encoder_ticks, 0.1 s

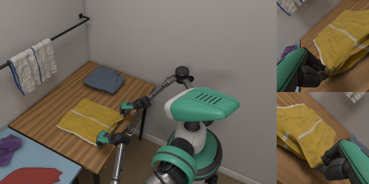R joints 108 52 -109 127 39 -62 81, 509 -94 905, 18 3 -98, 96 19 18, 0, tips 14 44 123, 21 51 126, 2 46 125, -13 47 121, -27 49 109. L joints 50 57 -51 134 26 -80 62, 492 149 905, 21 -1 -98, -98 5 -21, 0, tips 13 -46 123, 22 -51 126, 2 -49 127, -12 -47 122, -28 -49 109. Torso joints 217. Base. Camera 57 681 1952, 31 -67 -67, -87 -49 9
3278,2641,809,3496,2488,1341,2970,0,14,44,123,21,51,126,2,46,125,-13,47,121,-27,49,109,2618,2694,1473,3575,2340,1142,2748,0,13,-46,123,22,-51,126,2,-49,127,-12,-47,122,-28,-49,109,217,0,0,2048

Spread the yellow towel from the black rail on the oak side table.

3278,2640,808,3493,2488,1342,2969,0,19,75,106,19,31,116,5,38,120,-13,47,121,-27,49,109,2618,2693,1472,3572,2340,1143,2747,0,20,-78,105,19,-30,116,5,-37,120,-12,-47,122,-28,-49,109,217,-31,-3,2048
